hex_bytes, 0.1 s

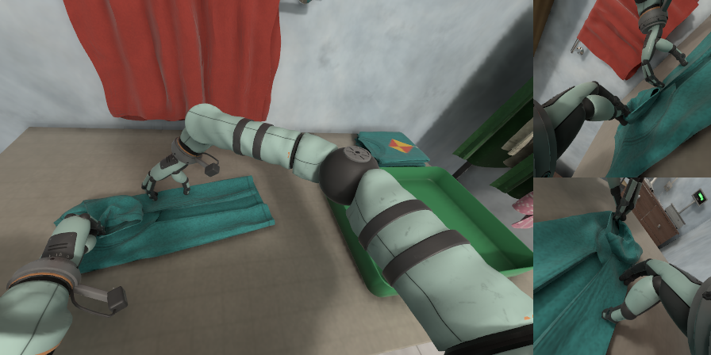R -179 423 336, -1 100 0, -95 0 -31, 58, tips 13 4 104, 18 74 105, 4 74 105. L -261 387 204, -18 82 54, 27 57 -78, 0, tips 11 -51 100, 17 -35 102, 4 -33 101. Base. Head -21 24. Camera 1159, 10 70 70, 99 -13 0

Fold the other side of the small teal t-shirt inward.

8008008008008008004B18008008008008008007F37FD7FF800800800800800800FFF800800800800800800800800800800800800800800
